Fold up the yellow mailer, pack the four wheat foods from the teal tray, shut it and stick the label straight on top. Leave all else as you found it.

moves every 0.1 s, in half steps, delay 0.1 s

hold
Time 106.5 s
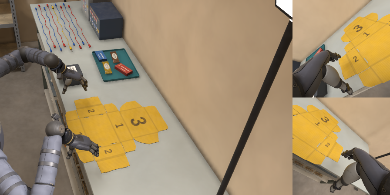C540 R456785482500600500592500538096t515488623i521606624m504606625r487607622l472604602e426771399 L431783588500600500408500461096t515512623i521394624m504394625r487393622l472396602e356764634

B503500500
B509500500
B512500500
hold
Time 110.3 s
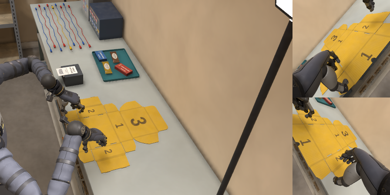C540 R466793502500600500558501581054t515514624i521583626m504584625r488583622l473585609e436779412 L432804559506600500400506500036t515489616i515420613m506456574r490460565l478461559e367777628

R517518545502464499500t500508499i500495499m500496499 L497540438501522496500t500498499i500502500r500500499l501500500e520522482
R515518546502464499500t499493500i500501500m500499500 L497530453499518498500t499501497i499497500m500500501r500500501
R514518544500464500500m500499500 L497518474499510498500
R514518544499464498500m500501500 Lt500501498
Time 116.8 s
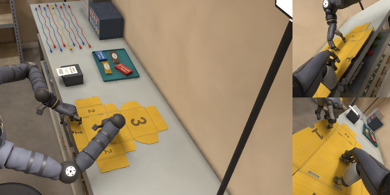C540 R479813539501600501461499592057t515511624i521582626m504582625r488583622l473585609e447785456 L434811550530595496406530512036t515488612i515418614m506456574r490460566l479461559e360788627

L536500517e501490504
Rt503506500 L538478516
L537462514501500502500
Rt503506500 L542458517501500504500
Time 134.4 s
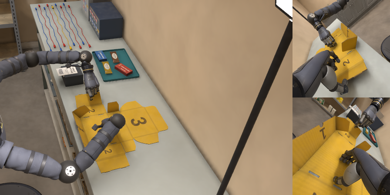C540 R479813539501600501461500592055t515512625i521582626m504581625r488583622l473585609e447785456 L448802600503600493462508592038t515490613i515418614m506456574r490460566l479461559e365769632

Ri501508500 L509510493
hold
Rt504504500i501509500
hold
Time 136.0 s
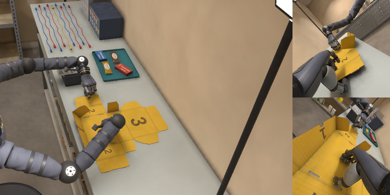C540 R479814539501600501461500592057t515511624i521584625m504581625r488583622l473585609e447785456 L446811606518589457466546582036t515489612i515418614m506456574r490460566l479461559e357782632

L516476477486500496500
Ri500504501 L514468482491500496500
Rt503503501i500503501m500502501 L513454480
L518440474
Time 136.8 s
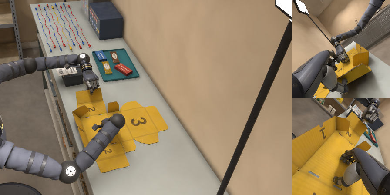C540 R479813539501600501461500592057t515511625i521584626m504582625r488583622l473585609e447785456 L452790591522582447469557576037t515489612i515418614m506456574r490460566l479461559e362778631

Ri500502500 L539462425
Ri500501500 L540478422
L535488432
L528498446t500499500
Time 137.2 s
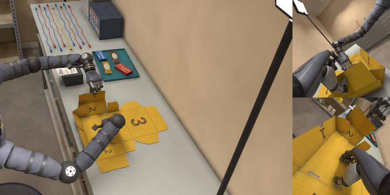C540 R479813539501600501461500592057t515511625i521584626m504582625r488583622l473585609e447785456 L459782574521582447469557576037t515489612i515418614m506456574r490460566l479461559e370776627

Rt504504501m500503501 L515504479
Ri501500500 L501506516e490496507
L488510551e473500516
Rt502503500i500501500m500501500 L477518573e466504520
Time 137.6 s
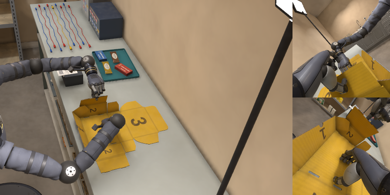C540 R479813539501600501461500592057t515511625i521584626m504582625r488583622l473585609e447785456 L459781572522582448469557576036t515488612i515418614m506456574r490460566l479461559e369776627

Rt501506499i500498500m500499500 L473532580t501500500e460510520
Rt500508499i500497500m500498500 L472542583e461510517
L472540585e465504516
Rt501507500m500499500 L469530588
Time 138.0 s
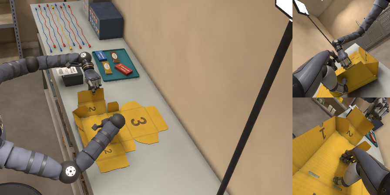C540 R479813539501600501461500592057t515510624i521583625m504582625r488583622l473585609e447785456 L453787589522582447469557576036t515488612i515418614m506456574r490460566l479461559e361777631

Rt501506500i500498500 L469514573503496503500
Rt501505500i500499500 L470500548508488508500
Rt501504500m500501500 L472490525514480513500
L472484510519476515500
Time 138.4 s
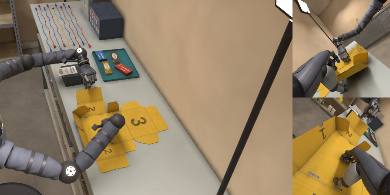C540 R479814539501600501461500592057t514510624i521583625m504581625r488583622l473585609e447785456 L445789603522585452463553576036t515488612i515418614m506456574r490460566l479461559e351775636

Rt501503500 L474484505519476515500
Ri500500501 L480486504516478512500
L488492503510486507500
L498498501504494505500
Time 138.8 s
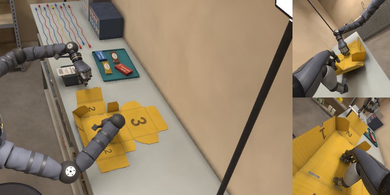C540 R478814539501600501461499592058t514510624i521583625m504582625r488583622l473585609e447785456 L439785604521592467446539574036t515488612i515418614m506456574r490460566l479461559e342770639

hold
Rt501503501
hold
hold
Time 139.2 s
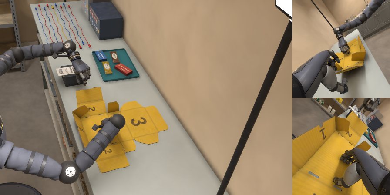C540 R478814539501600501461499592058t514510624i520583625m504582625r488583622l473585609e447785456 L438785604520592468444538574036t515488612i515418614m506456574r490460566l479461559e342769639

L507504502
Lt500503503i500497504m500500505r500500502
Lt503510509i501489510m499495523r500503513l501503506
Lt500517511i503481510m498472544r498486542l500499528
Lt499518507i504485506m498449544r496452553l496474546
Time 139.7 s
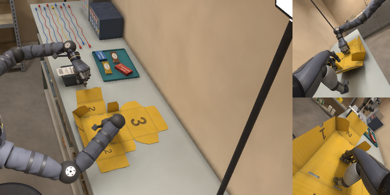C540 R478814539501600501461499592058t514510624i520583625m504582625r488583622l473585609e447785456 L438785604520592468444538574056t517499621i516404623m505451600r490462584l480464569e342769639

Lt499512502i505490501m499444525r498439538l492443538
Lt499507499m500470506r499450513l493442515
Lm500484499r501478500l496464498
Lr500489498l500485495
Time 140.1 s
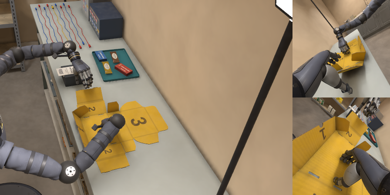C540 R478814539501600501461499592058t514510624i520583625m504582625r488583622l473585609e447785456 L438785604520592468444538574096t515512623i521394624m504399625r487399623l472403606e342769639

Rt501504500i501500500 Lr500494499
Rt501505500i501499500m500499500 Lm500498500l500495497
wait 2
Rt501504500
Rt501503501i500500501m500500501 L504502493503496503500t500487501i500508501m500509500r500509500l500507504
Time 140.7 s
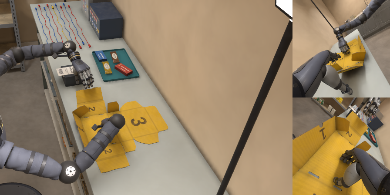C540 R478814539501600501461499592058t514510624i521583625m504582625r488583622l473585609e447785456 L438785604520592468444538574096t515512623i521394624m504394625r487393622l472397603e342769639

L500498479507488509500t500484501i500512501m500512500r500512500l500510505
L498494465508480514500t500492501i500513500m500512500r500511500l500505503
L496492455511474518500t500495500i500504500m500505500r500504500l500503501e490468507
Rt501504500i501500500 L496492449511472518500m500501500r500505500
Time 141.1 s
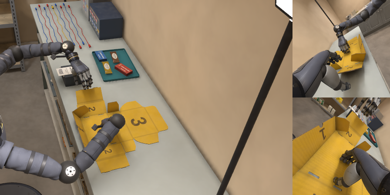C540 R478813539501600501461499592058t514510624i520583625m504582625r488583622l473585609e447785456 L437784599517595474434530569077t515500624i521408625m504406625r487405622l472406608e340765640

Rt501505500i501499500 L496492449511470518500t500492500i500501500
L498494451511470518500t500499500m500503500r500502500
L498496451512470520500t500496500i500502500m500502500r500501500
Rt501504500 L503504443511472518500t500502500m500503500
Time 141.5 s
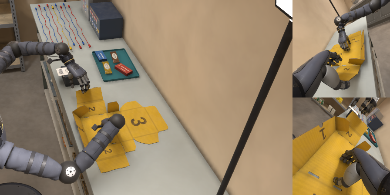C540 R478814539501600501461499592058t514510624i521583625m504582625r488583622l473585609e447785456 L434782588509599486418515555071t515495624i521409625m504408625r487409622l473410609e343759640

Ri501500500 L506512434510474514500t500502500
L512522424510474512500
Rt501503500 L518532416509474510500
L521542413509474510500
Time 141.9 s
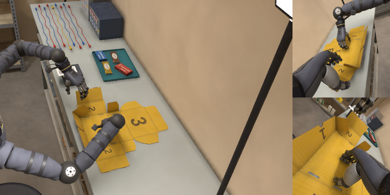C540 R478814539501600501461499592058t514510624i521583625m504582625r488583622l473585609e447785456 L434784574501600496408503538072t515496624i521409625m504410625r487409622l473410609e357757637

Rt501503501 L522550415507474510500e591494455
L520560432507480509500
L515574456504488505500
L511582480
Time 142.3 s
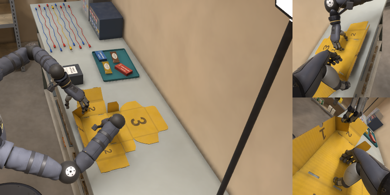C540 R478814539501600501461499592058t514510624i521583625m504582625r488583622l473585609e447785456 L437795557495600501403495523072t515496624i521409625m504410625r487409622l473410609e372759629

L513578496
Rt501504500 L525554507
L538522516
L547498520
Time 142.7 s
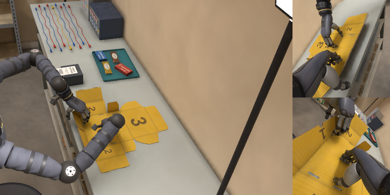C540 R478814539501600501461500592058t514509624i521583625m504581625r488583622l473585609e447785456 L440808557495600501403495522072t515496624i521409625m504410625r487409622l473410609e372765628

L547486520
L542492515
L535510513e507496496
Rt501503500 L524528510
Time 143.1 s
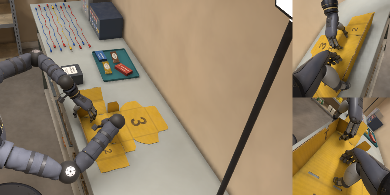C540 R478814539501600501461499592058t514510624i521583625m504582625r488583622l473585609e447785456 L448806560495600501403495522073t515497624i521409625m504410625r487409622l473410609e375764626

L515538508
Rt501503501 L509542504
L507540502
L506536500t499499500
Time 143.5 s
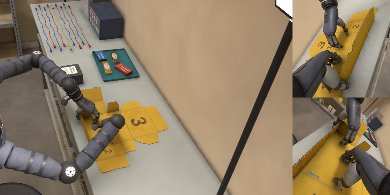C540 R478814539501600501461499592058t514510624i521583625m504582625r488583622l473585609e447785456 L450813561495600501403495522073t515497624i521409625m504410625r487409622l473410609e375767626

L502536501
L501540502m500498501
Rt501504500 L501542502
R505538496t501503500 L501542502t500499500
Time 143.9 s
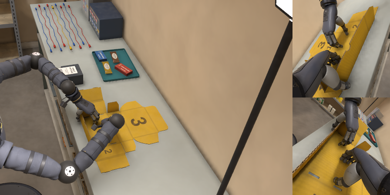C540 R478814539502600501461500592058t514510624i521583625m503582625r488583622l473585609e447785456 L450814561499600500402499522071t515497624i520411625m504411624r487409622l473410609e374768626

R505530496t501501500i500501500m501502500r500502500l500502500 Li501498500m501497501
R505522496t501499500i500502500m501504500r500503500
R503512497t501498500i501503500r500503500l500500501 Lt500499501m501496502
R505494495t502497501i501503501m500504501r500502500l500500501 Lm501495502
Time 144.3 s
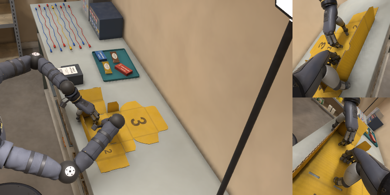C540 R478814539501600501461500592058t513510624i520584625m504583625r488585622l473587609e447785456 L450814561501600500402501522070t515496624i521411625m504412624r487409622l473410609e373769627

R505472495t502497501l500502500 L498540501i501497501m501494502
R507452481505500503500 Li501496501
R509448458512500505500i500499500e504486455 Lm501493502
R512448440515502508500e500490440 Li501496500m501493502
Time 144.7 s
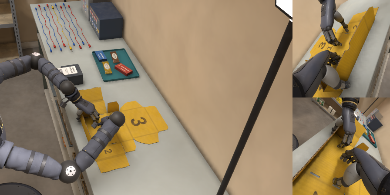C540 R478806535500600503461497592065t515507625i521587626m504586626r488586622l472588609e447782451 L450814561501600500402501522069t515496625i521411626m504412625r487409622l473410609e373769627

R511450437517502510500t500501500e498494440 Li501496500m501493502
R509458443515500508500 Lt500500499i501495500m501492502
R508470456510500507500m500499500 Lt500501499
R509482474505500505500 Lm501491502
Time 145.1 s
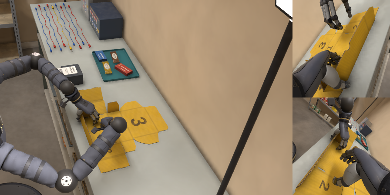C540 R478795523495599514462485591064t515508625i521586626m504586626r488586622l472589609e447782440 L450814561501600500402501521069t515496625i521411626m504412625r487409622l473410609e373769627

R509496489 Li501494500
Lm501490502
hold
L500542500m500490502
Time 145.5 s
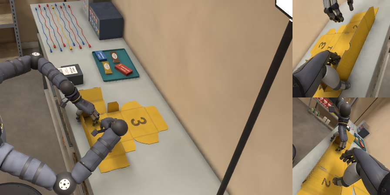C540 R478793520494599516462483591063t515508625i521586626m504586626r488586622l472589609e446781439 L450814561501600500402501521071t515497624i521411626m504411625r487409622l473410609e373769627

Li501494499m500489502
hold
R511508503 Li501493499
R514510504 Lm501488502
R513510503 Li500498500
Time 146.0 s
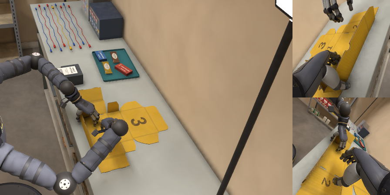C540 R479793521494599516462483591063t515508625i521586626m504586626r488586622l472589609e447781440 L450814561501600500402501522074t515497624i522405625m504412624r487409622l473410609e373769627

Li500501500m501487503
Li499502500m501486503
R507506502 Li499503500
Lt501499501i499504501
Rt500499500i500501500 Li499504501m501485504
Rt500496500i499505500m500491498r500495499l500499500 Li499505501
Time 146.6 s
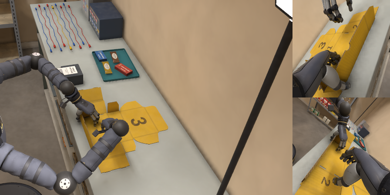C540 R479794521494599516462483591063t515508625i521586626m504586626r488586622l472589609e447781440 L450814561501600500402501522074t515497625i521406625m504412624r487409622l473409609e373769627

Rt500489500i497512500m501472484r500477491l502484501 Li499506500
Rt500484499i495515499m501463465r502458470l505461490
Rt500485498i495513498m502470454r502462453l506454467 Li500504500
Ri498508498m501486467r502480460l504471454 Lt500499500m500484502
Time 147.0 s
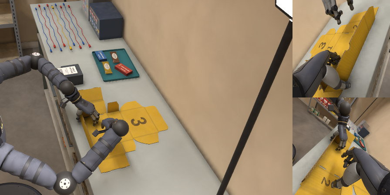C540 R479794521494599516462483591068t515492624i516602625m505547591r489544591l477548598e447781440 L450814561502600501402501522071t516497625i520410625m504412625r487409622l473409609e373769627

Ri499503499r501495478l502490465
Rm500500495l500500483 Lm500483502
Rt500499500 Lt499499499
Rm500500499r500500498l500501497 Li501502500
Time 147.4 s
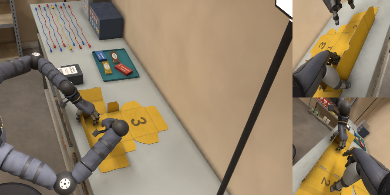C540 R479794521494599516462483591072t515488623i516605624m506544574r490539570l479539562e447781440 L450814561501600500402501522070t516496625i520410625m504412625r487409622l473409609e373769627

Rr500501496
Rr500501497 Lt499500500m500482502
Li501501501
hold
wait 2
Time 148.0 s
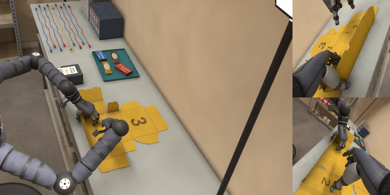C540 R479794521494599516462483591072t515488623i515605624m506543574r490540566l479539560e447781440 L450814561501600500402501521070t515496624i521410626m504411625r487409622l473409608e373769627

Li501500500m500482501
Lt500500501m500481501
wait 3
Lm500481501
Lt500498500i500502500m500497501r500507500l500505501
Lt500494500i500504500m500501501l500505501
Lm500502500l500503500
Lt500496500m500502501r500503500l499500499
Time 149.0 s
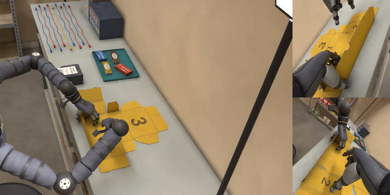C540 R480794521494599516462483591072t515488623i515605624m506543574r490540566l479539560e447781440 L450814561501600500402501522068t515495625i521411625m504412624r487414622l473415610e373769627

Rt500501500i500498501 Lt500498500r500503500l499499498
R502504491505500503500t500509502i500485502 Lt500499500
R495502476512500505500t500512501i500483499 Lt500499500
R490500463515500508500t500514499i500487496 Lt500500499i501501501
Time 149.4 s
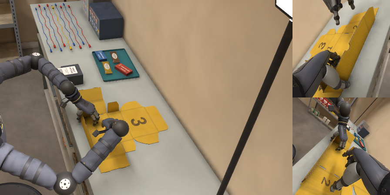C540 R479794519493598518463480591062t515493624i515595626m506543574r490540566l479539560e445783437 L451814561501600499402502522067t515495625i520412625m504413624r488418622l473417609e373769627

R486502458517500508500t500511495i500492489
R484502459517500510500t500511489i500496492
R485502461517500510500t500504494i500497493 Lt500500501
R479506464517500510500t500503493 Lt500501501
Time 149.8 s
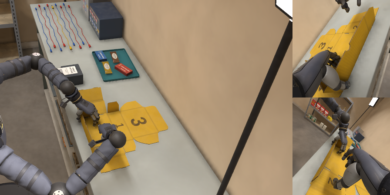C540 R474793511488594531464467587039t515509617i516583616m506543574r490540566l479539560e440788427 L451814561501600500402501522067t515495624i520412625m504414624r488418622l473416609e373769627

R474514468517500508500t500502499i500497499r500500499l500500499
R468522476515498508500t499502497i499500500
R465528485512498507500t500501498
R463532496510500506500t500500498
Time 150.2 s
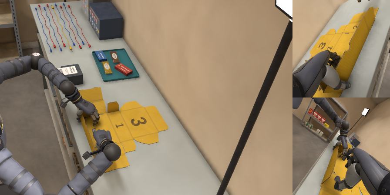C540 R467795505483589542466455582036t515512614i515582614m506543574r490540566l478540559e432793418 L451814561501600500402501522069t515497625i520412625m504414624r488418622l473416609e373769627

R464534504507500504500r500500501
R481532520505500503500
R507526540
R535518548501500502500
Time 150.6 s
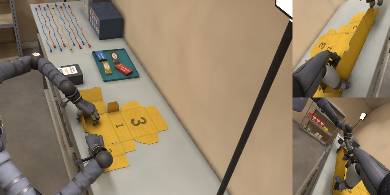C540 R460800506482587546467451580036t515512612i515582614m506543574r490540566l478539559e428797415 L451814561501600500402501522069t515497625i520412625m504414624r488418622l473416609e373769627

R555510547e534494555
R557502548
R549500557
R533502565
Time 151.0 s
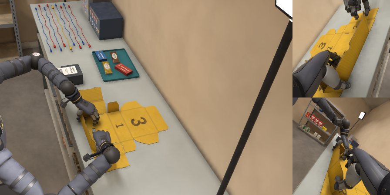C540 R470802517481587546467450580037t516511612i515582614m506543574r490540566l478539559e436797430 L451814561501600500402501522069t515497625i520412625m504414624r488418622l473416609e373769627

R516504572t498500500
R495504572
R477504567t498501500
R459504555
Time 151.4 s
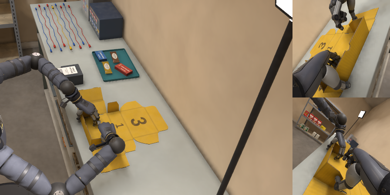C540 R471802532481587546467450580037t515511612i515582614m506543574r490540566l478540559e439797440 L451814561501600500402502522069t516497625i521412625m504414624r488418622l473416609e373769627

R447506542
R445506526
R451506512e489512482
R470504504
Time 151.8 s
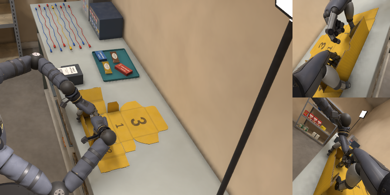C540 R460802539481587546467450580037t514511612i515582614m506543574r490540566l478539559e437800440 L451814561501600500402502522069t516497625i521412625m504414624r488418622l473416609e373769627

R490504501
Rt502500501
hold
Rt504500500
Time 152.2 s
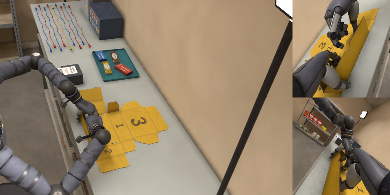C540 R456802539482587546467450580037t512511613i515582614m506543574r490540566l478539559e436801438 L451814561502600500402502522069t516497625i520412625m504414624r488418622l473416609e373769627

R515504502t505501500
R534504503
R552504494t504501500
R565502481
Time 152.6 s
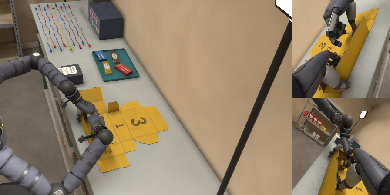C540 R461802539481587546467450580036t516512613i515582614m506543574r490540566l478539559e437800440 L451814561502600499402502522069t516497625i521412625m504414624r488418622l473416609e373769627

R565502467
R555502453t499500500
R550502450t498499500
R552502456
